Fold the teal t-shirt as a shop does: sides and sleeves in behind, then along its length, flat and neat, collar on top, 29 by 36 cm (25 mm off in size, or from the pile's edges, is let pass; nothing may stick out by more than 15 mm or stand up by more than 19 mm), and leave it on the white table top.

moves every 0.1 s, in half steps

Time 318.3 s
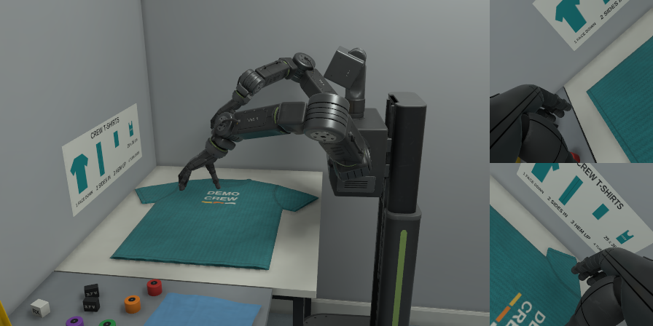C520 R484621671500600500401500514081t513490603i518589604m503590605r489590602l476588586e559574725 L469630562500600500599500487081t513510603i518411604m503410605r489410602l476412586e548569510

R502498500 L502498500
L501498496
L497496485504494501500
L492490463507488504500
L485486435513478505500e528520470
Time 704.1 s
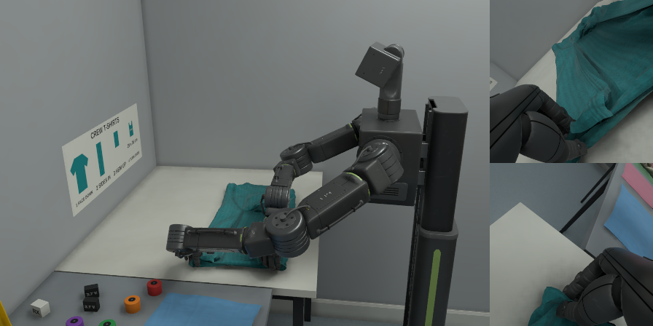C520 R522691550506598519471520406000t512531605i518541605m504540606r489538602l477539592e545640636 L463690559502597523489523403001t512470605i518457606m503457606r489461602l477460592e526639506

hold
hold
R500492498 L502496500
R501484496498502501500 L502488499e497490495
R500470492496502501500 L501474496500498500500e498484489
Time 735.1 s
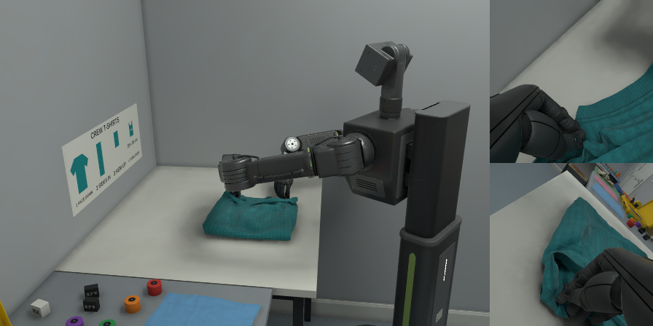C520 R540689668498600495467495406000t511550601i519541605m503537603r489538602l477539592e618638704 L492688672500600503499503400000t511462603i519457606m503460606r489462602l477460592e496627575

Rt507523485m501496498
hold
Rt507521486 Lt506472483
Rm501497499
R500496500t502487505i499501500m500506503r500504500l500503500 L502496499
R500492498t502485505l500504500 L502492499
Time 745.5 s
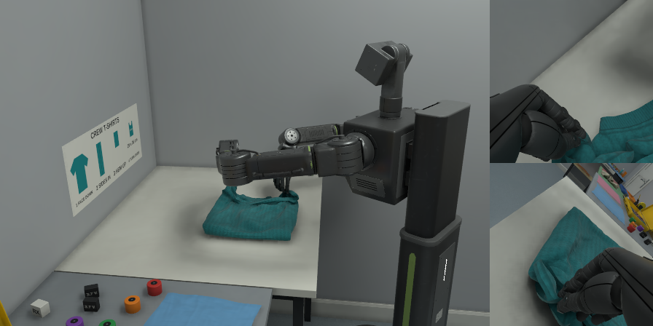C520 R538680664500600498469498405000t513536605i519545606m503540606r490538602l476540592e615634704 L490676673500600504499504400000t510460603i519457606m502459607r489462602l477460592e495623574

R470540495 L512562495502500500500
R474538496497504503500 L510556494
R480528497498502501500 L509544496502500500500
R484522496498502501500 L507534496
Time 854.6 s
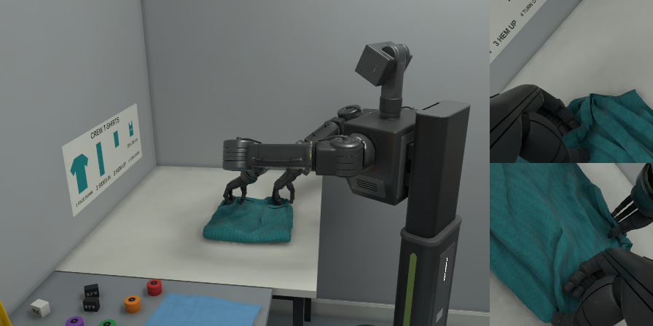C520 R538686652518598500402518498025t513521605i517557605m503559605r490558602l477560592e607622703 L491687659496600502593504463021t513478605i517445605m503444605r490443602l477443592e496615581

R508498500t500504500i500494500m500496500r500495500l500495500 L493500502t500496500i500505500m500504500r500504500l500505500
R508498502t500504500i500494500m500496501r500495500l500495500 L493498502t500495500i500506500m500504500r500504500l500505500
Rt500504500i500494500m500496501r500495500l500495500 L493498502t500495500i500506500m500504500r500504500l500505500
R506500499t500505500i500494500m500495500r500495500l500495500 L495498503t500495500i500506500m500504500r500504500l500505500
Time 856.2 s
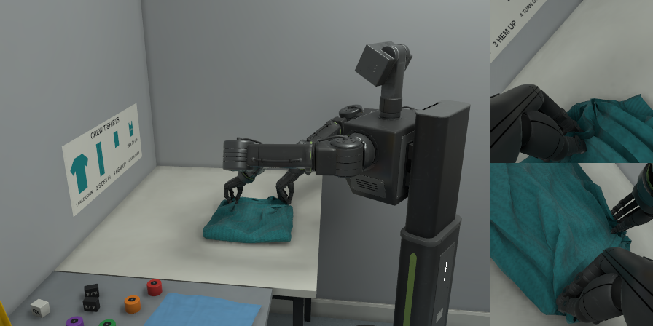C520 R540686653518598500402518498000t513536604i518538604m505542606r490538602l477540592e608622704 L489687660496600502593504463000t513468606i517456606m503457606r490462602l477460592e497615582

Rt505532481
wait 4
R502496499 L502496500
R502492500 L502490500
R502488500500500502500 L501484502
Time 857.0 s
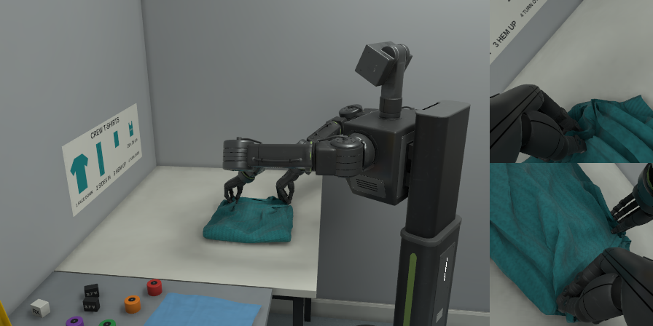C520 R540686653518598500402518498000t512537604i518539605m505543606r490538602l477540592e609622704 L489687660496600502593504463000t513467605i517455606m503457606r490462602l477460592e497615582

R503484503499500504500 L501480506
R505482505 L498478510
R504482507501500506500 L497478512
R506484510501498506500 L496480516500502500500
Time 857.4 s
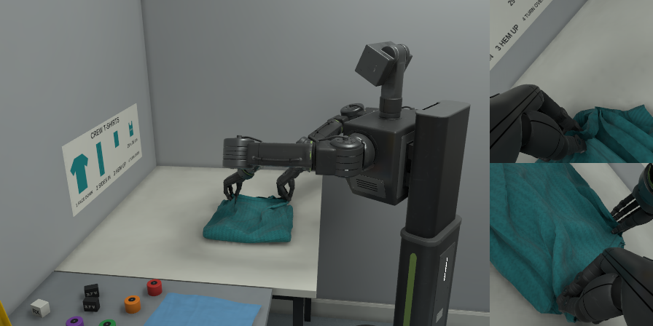C520 R540683654516599500401516498000t512537604i518539605m505543606r490538602l477540592e610621705 L489684661496600502593504463000t513467605i518455606m503457606r490462602l477460592e497614582

R505486512501496506500 L494484517500504500500
R506490516501494506500 L491486520
R508492518 L489488522500506500500
R510494519501494506500 L488490524e506496518
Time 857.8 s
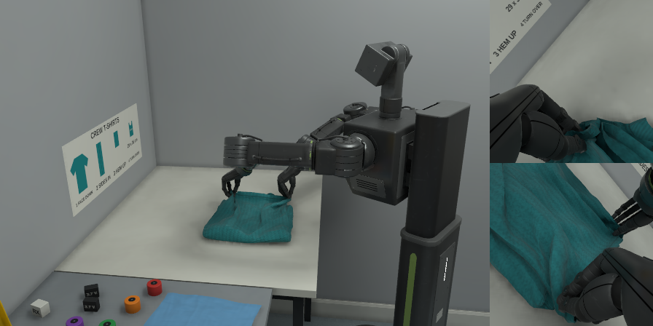C520 R540682656512599501401512495000t512537604i518539605m505543606r490538602l477540592e613620707 L487682665497600501592504460000t513467605i518455606m503457606r490462602l477460592e497613584

R510494519 L489494522502504500500e506494518
R508496516 L491496519502504500500e506496518
R505498512500498502500 L492496515e505500514
R504498507
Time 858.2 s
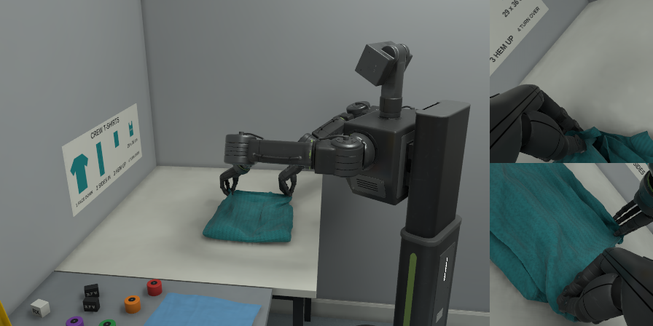C520 R541681659510599501401510494000t512537604i518539605m505543606r490538602l477540592e617620708 L485681668497600502591504458000t513467605i518455606m503457606r490462602l477460592e498612586

L497498503
hold
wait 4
R502502499500500502500 L500500498498500500500
R502506499 L500504500499500498500
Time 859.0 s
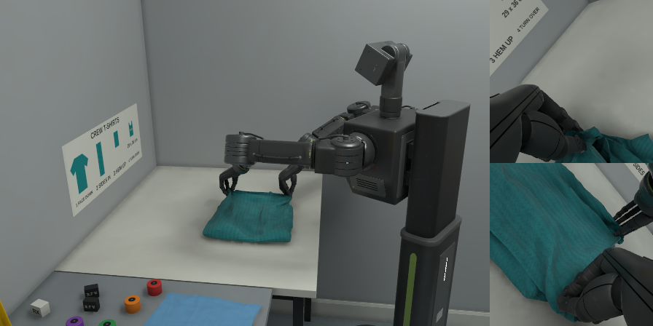C520 R541681660510600501401510493000t512537604i518539605m505543606r490538602l477540592e617619708 L485681668497600502591504458000t513467605i518455606m503457606r490462602l477460592e498612586

R502510499501500506500 L500508500497500495500
R502514500501500506500 L500512502496500493500
R502518500500500510500 L498516501494500490500
R504522499500500510500 L498518501495500488500
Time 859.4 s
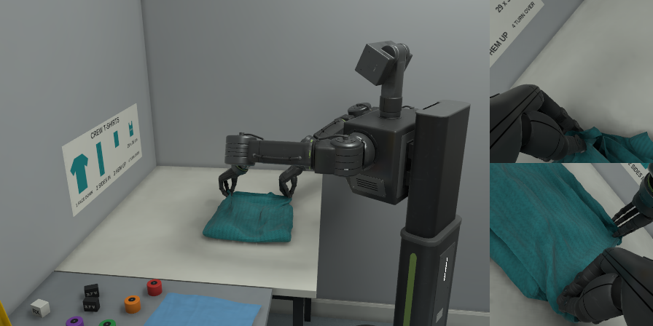C520 R541683660507600500400507493000t512537604i518539605m505543606r490538602l477540592e618622709 L484683669500600500591500458000t513467605i518455606m503458606r490462602l477460592e498613587

R504522499500500510500 L498518501495500486500
R504520499500500508500 L500516502495500488500
R504516499500500508500 L498512501496500491500
R502512499 L498510501498500493500
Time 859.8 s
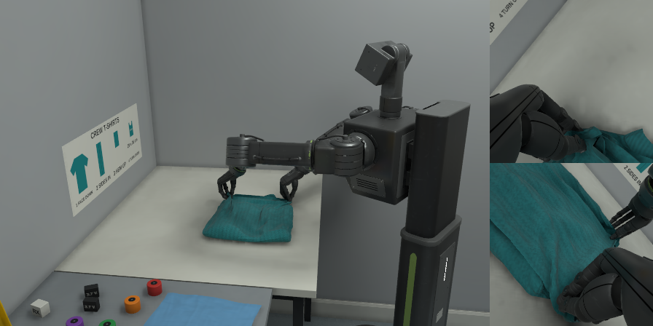C520 R541687660502600500400502493000t512537604i518539605m505543606r490538602l477540592e621625709 L484686669507600497591492458000t513467605i518455606m503458606r490462602l477460592e499615588

R502508499 L500506500
R502504499500500502500
hold
hold
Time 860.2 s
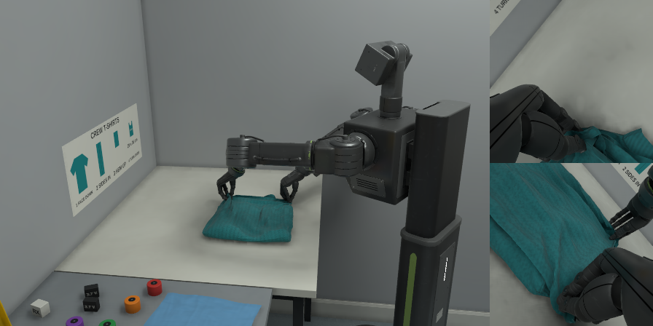C520 R542688660500600500400500493000t512537604i518539605m505543606r490538602l477540592e621626709 L484687669509600496590490458000t513467605i518455606m503458606r490462602l477460592e499615589

hold
hold
R502498499t505529483i498485492m499490495r500501500l499501500 L498498500500500502500t504467482i498520491m501508495r500498500l499498500
R504496499t502513493i499498498m499500498r499509501l498506501 L496498501501500504500t502484492i500503498m500497498r500493500l498492501
R506496499t501491500i501515502m499510500r499517501l498516501 L495498503t500509499i500487500m500487500r499480502l498478501
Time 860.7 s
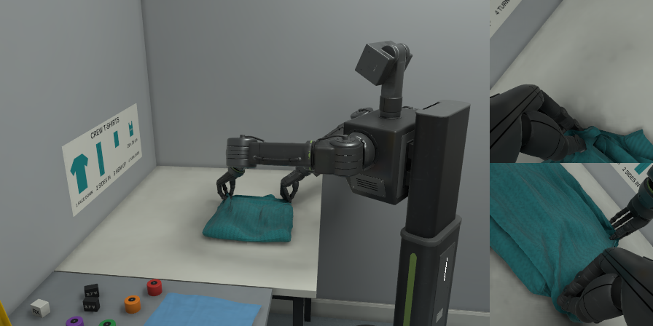C520 R542688660500600500400500493000t511540602i518541605m502546606r489543603l476543592e622626709 L484687669508600496591491458000t513466605i518454607m503455605r490458602l475456592e499615589

R506496499t502479502i500521501m501512499r500518500l500523500 L495498503503500505500t499520500i499481499m500479500r500475500l501476500
R507498498t502475502i501517500m501512498l501516499 L496498501502500507500t500523500i499481498m501481500r500480500l502482499
R507498498t501484501i500511500m501511499r501507499 L496498501502500507500i500488499r501490499
R507498498t500494500m500506500r500505500l501502499 L496498501502500507500t500506499i500496500m500496500l501497499
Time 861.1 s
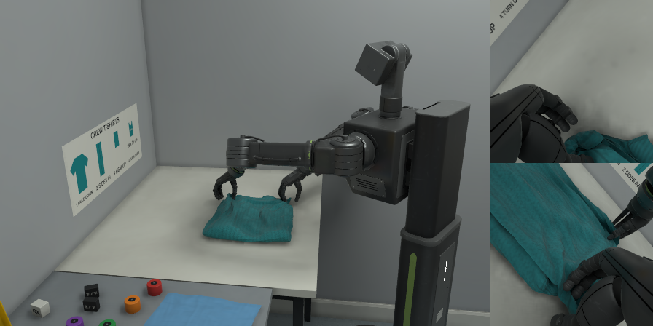C520 R543687660500600500400500493030t513517605i518560605m504560605r489558602l476562592e622626709 L482687670505600498591495458040t513487604i518434605m504435605r490435603l477435592e499616589

R508498500 L496498501504500507500t499500500
R508498500t500501500r500502500 L496498501t500498500i500501500l500499500
R508498500m500499500 L496498501504500507500
L495498503
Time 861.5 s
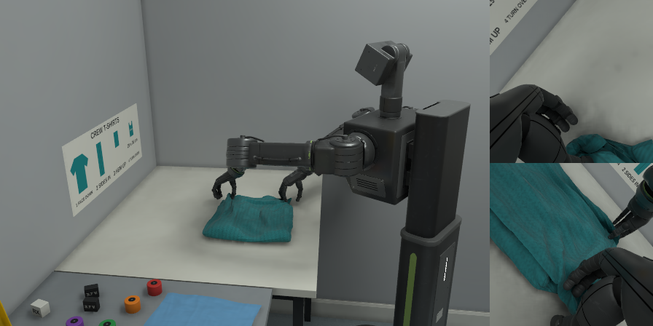C520 R544687660500600500400500493031t513518605i518561606m503561605r489561602l477562592e623626709 L481687670501600500591499458038t513486604i518435605m503435605r490435603l477433592e499616589

R506498499 L495498503502500507500
R506498499 L493498502502500507500
R508498500 L494498501502500507500
R509498498 L496496501504500507500
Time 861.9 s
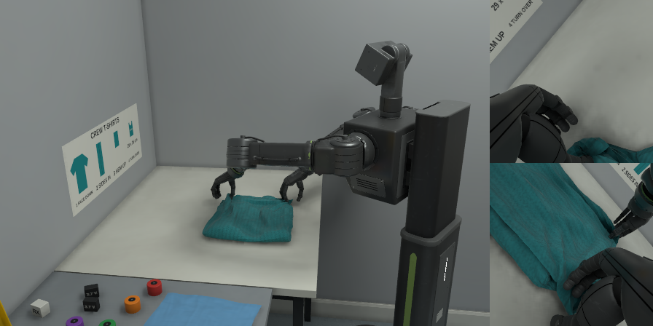C520 R545687660500600500400500493030t513518605i518561606m503561605r489561602l477562592e624626710 L480686671498600501591503458038t513486604i518435605m503435605r490435603l477433592e499616589

L496496501
hold
L498498500501500502500
hold
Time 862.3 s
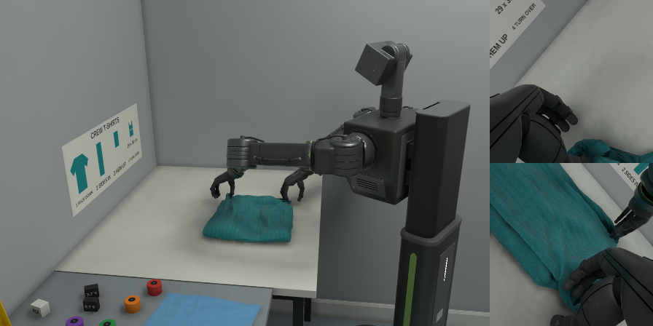C520 R545687660500600500400500493030t513518605i518561606m503561605r489561602l477562592e625626710 L479686671496600502591505458038t513486604i518435605m503435605r490435603l477433592e499616589

hold
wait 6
R502498499 L496498501
R504496499 L489498503
R508492500 L482498508
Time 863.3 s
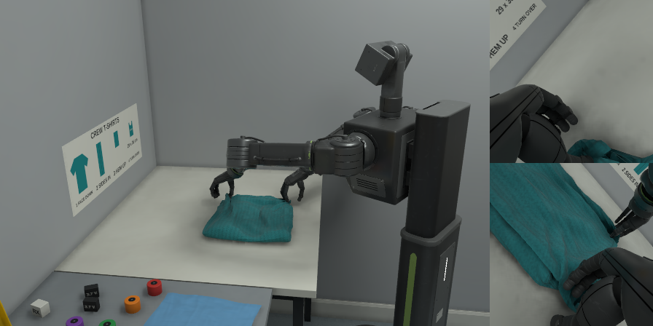C520 R545687660500600500400500493030t513518605i518561606m503561605r489561602l477562592e625626710 L478686671495600502591505458038t513486604i518435605m503435605r490435603l477433592e499616589

R510488500 L477494511
R510480500500498500500e507480506 L471488511500502500500e505494514
R510472502500494500500 L468482513500506500500
R508464502500492500500 L471472511500508500500
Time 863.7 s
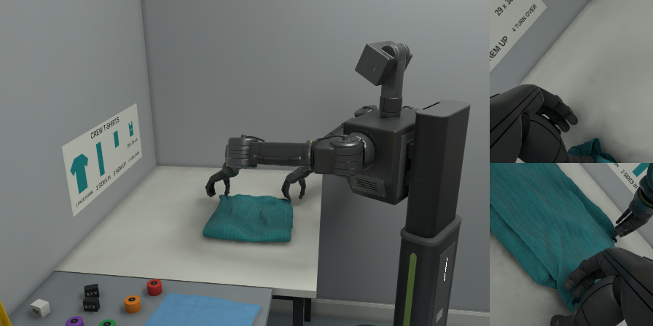C520 R546685660500600500400500493030t513518605i518561606m503560605r489561602l477562592e626624710 L475685673496600502591505458038t513486604i518435605m503435605r490435603l477433592e500616590

R505458503500488500500 L475462508500510500500
R501456502500482500500 L485458503502516500500
R500458502500474500500 L493458496502522500500
R495464503500470500500 L498462489502526500500
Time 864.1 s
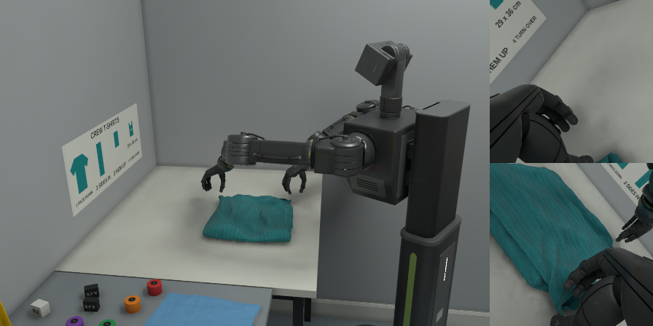C520 R547678661500600500401500483030t513518605i518561606m503560605r489561602l477562592e627618712 L471679674496600503587505450038t513486604i518435605m503435605r490435603l477433592e499613589

R489466502500468500500 L502466484500528500500
R487472503500468500500 L502468482500526500500
R485476503500472500500 L505472481500524500500
R487482501500478500500e488476499 L505478481500520500500
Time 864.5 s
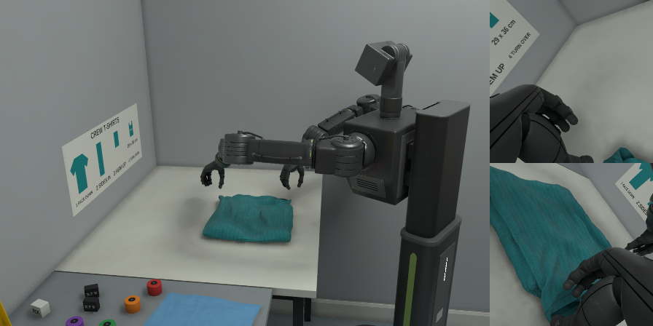C520 R545673661500600500406500466030t513518605i518561606m503560605r489561602l477562592e627613712 L471674672496600503578505438038t513486604i518435605m503435605r490435603l477433592e497610583

R489486502500484502500e490482500 L506484483500514500500
R494492499500490502500
R498496500 L503494495500504500500
hold
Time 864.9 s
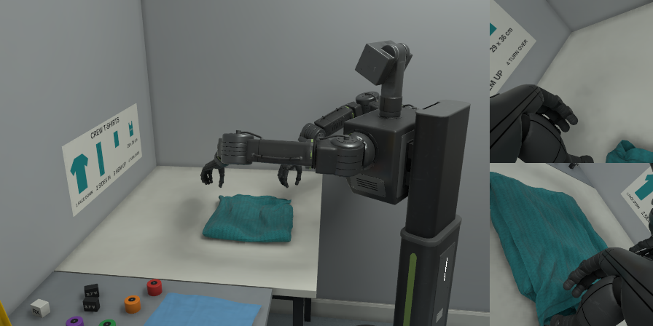C520 R543672662500600500408500460030t513518605i518561606m503560605r489561602l477562592e626611711 L471672670496600504575505433038t513486604i518435605m503435605r490435603l477433592e496609580

hold
hold
R500500498500496500500t500498500i499502500m500503500r500503500l500503500 L505498497500504500500t500503500i500497500m500497500r500497500l500497500
R497500497500490500500t500492500i499508500m500508500r500508500l500508500 L507498498498510500500t500509500i500491500m500491500r500491500l500491500
R494500499500482502500t500487500i500513500m500513500r500512500l501511500 L513498499496518499500t500512500i500489500m500488500r500488500l501491499
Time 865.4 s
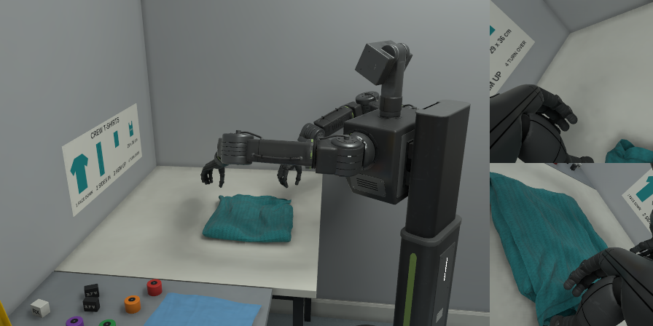C520 R543672662500600500409500459032t513517605i518562606m503562605r489562602l477564592e625611711 L472672670496600503574505433041t513487604i518434605m503434605r490434603l477432592e496609579

R490500498498476501500t500483500i500517500m500517500r500517500l501513499 L515498499496524499500i500491500l501494499
R488500499497470503500t500482500i500516500m500517500r500515499l500513497e492502500 L519500498497530497500l500497499e499494496
R484500496497464505500r500511500 L523500497495534497500
R484500496497462505500i500505499r500506500l499506497 L525502498493538496500
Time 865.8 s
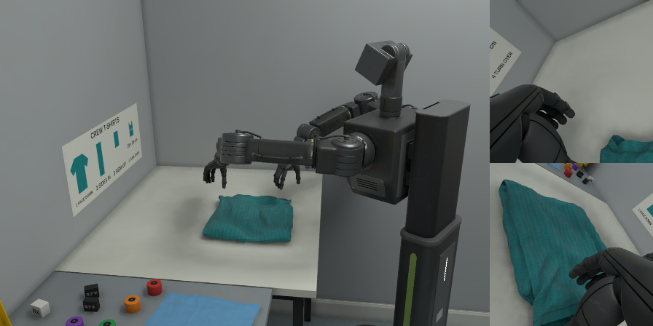C520 R541672661499600498417498444075t513495605i518583606m503583605r489582602l477581589e624611711 L474672670498600501562502422062t513498604i518423605m503423605r490423603l477423591e496608578

R484500496497460505500r500503500 L525502498493540496500
R486502499497458505500 L525502498493542496500
R486502499495458503500i500501500 L525504498495542497500
R486504497495458505500 L525504500495542497500
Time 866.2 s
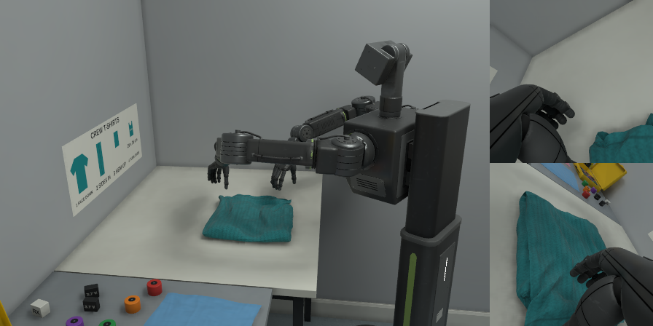C520 R539672661497600496431495427078t513494604i518584605m503584605r489585602l477582589e621615710 L478673670500600497543498410062t513498604i518423605m503423605r490423603l477422591e495608577

R486504497497458505500 L523506499493542496500
R488506497497458505500 L523506499493542496500
R490506498497460505500 L523508497493542496500
R490512498495460503500 L523512497493540496500
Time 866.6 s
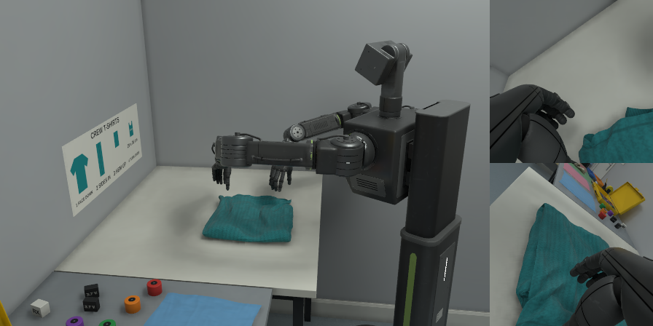C520 R536673661496600493450492414078t513494605i518585605m503584605r489585602l477582589e617621708 L482674670501600493521493402062t513498604i518423605m503423605r490423603l477422591e496611578

R490518498495462503500 L523518497492540498500
R492524498495466503500 L521520499494538501500
R494526499497472503500e469518484 L519524498494534501500e505518522
R496524499498478501500e475516486 L515520499494526501500
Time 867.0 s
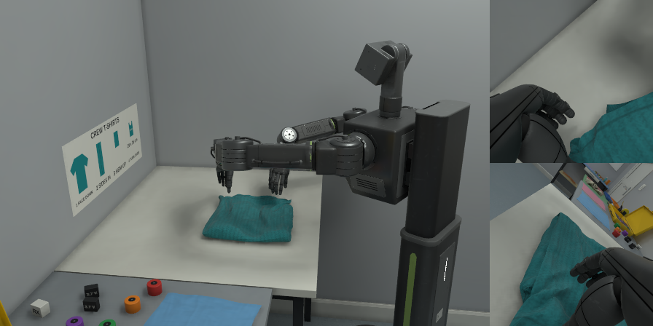C520 R535677660496599489468489406078t513494605i518585605m503584605r489585602l477582589e612625705 L485678670500599489500489401062t513498604i518423605m503423605r490423603l477422591e496614580

R498518500500484502500 L513518499496520499500
R500512500500490500500
hold
R500502498500498500500
